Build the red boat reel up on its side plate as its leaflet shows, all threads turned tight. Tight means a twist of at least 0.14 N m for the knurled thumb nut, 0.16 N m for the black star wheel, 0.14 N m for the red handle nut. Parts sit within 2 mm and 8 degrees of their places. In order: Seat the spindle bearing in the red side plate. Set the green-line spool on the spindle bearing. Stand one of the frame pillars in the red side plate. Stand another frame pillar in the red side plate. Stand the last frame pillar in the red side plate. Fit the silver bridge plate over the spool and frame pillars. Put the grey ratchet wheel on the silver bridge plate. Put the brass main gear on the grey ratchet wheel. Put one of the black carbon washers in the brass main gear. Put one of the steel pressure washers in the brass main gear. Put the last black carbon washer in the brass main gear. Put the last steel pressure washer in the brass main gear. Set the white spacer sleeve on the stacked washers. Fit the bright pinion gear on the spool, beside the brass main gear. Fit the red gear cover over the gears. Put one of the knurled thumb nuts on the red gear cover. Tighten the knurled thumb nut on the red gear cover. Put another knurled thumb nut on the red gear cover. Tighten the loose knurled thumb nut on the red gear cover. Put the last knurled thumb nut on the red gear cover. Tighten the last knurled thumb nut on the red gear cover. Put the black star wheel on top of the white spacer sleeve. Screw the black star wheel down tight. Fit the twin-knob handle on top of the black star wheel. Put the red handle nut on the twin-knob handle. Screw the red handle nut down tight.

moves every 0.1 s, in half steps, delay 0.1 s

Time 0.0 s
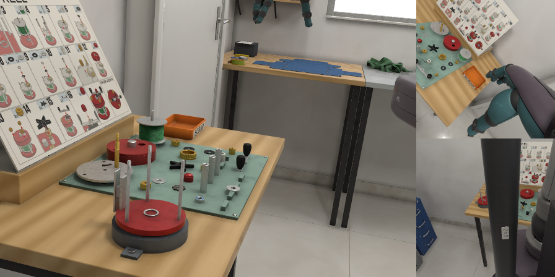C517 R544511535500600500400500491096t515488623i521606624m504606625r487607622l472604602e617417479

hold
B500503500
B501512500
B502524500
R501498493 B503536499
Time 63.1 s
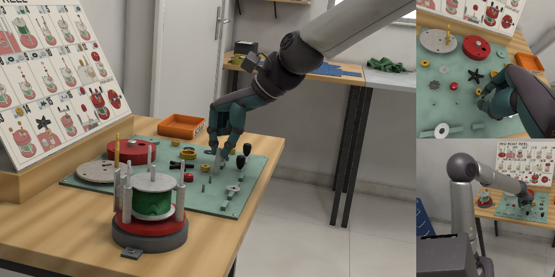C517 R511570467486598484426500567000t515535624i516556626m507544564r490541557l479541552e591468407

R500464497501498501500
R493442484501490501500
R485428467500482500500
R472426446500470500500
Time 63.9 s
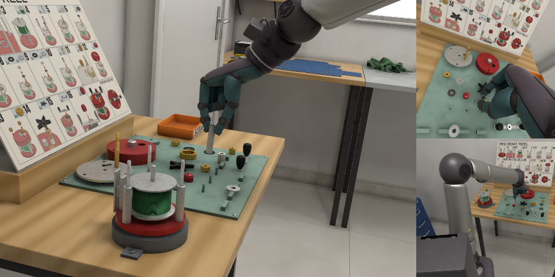C517 R505555457489598483414500552000t515535624i516556626m507545563r490542556l478542551e597466404

R454454414500450500500
R454456414499450501500
R452460415499450501500
R452460415499450501500
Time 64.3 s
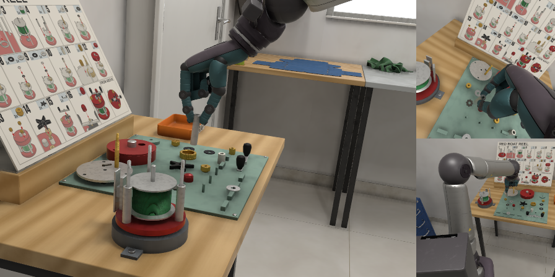C517 R498548444495598481404500527000t515535624i516556626m507545563r490542556l478542551e597466403

R452462415499450501500
R454464414499452499500
R455468415499452499500
R459472422500456500500
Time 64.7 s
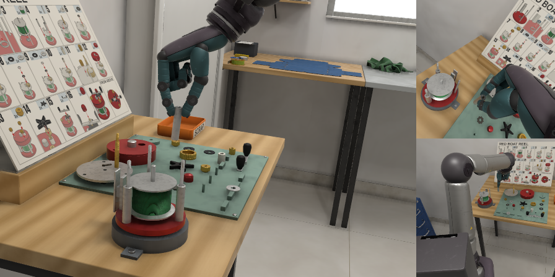C517 R491542431500598480400500501000t515535624i516556626m507545563r490542556l478542551e593467404

R465480433499462501500
R473488450499472501500
R480496463499480501500
R490500479500488500500
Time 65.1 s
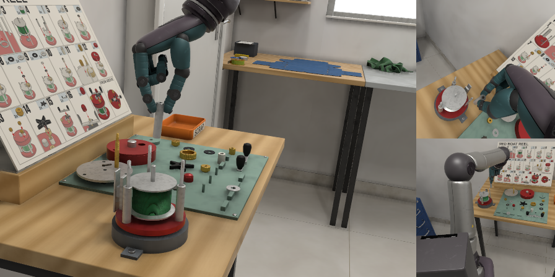C517 R485539420504598480402500480000t515535624i516556626m507545563r490542556l478542551e588469405

hold
hold
R501498499499498501500
hold
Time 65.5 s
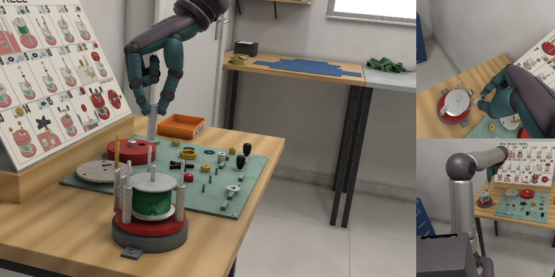C517 R483539417506598480403500475000t515535624i516556626m507545563r490542556l478542551e586470405

hold
hold
R501500501
R501502501503500497500
R501504504504500493500
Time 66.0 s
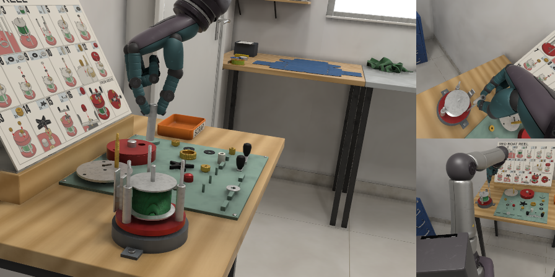C517 R483539417505598480403500474000t515535624i516556626m507545563r490542556l478542551e586470405

R500508503
R501510501
R501512501
R503514500
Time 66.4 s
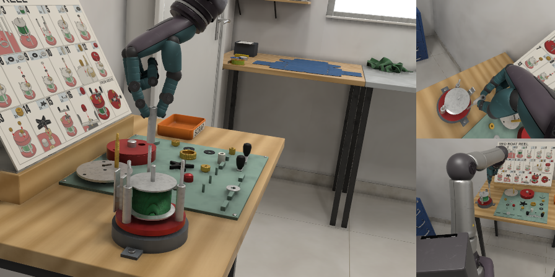C517 R483540418508598481403503474000t515535624i516556626m507545563r490542556l478542551e585471405

R503514500
R501514501
hold
Rt503512496i502490496m500500499r500501500
